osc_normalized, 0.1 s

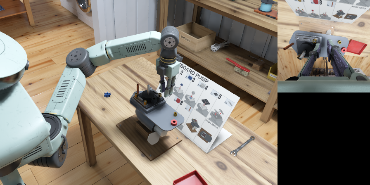R 756 -3 293, 0 0 -100, 12 -99 0, 21. Base. Camera 112 -639 1008, 48 61 -63, 79 -61 0

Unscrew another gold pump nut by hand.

[0.001, 0.052, -0.047, -0.004, -0.002, -0.166, 0.66, 0.000, 0.000, 0.000]
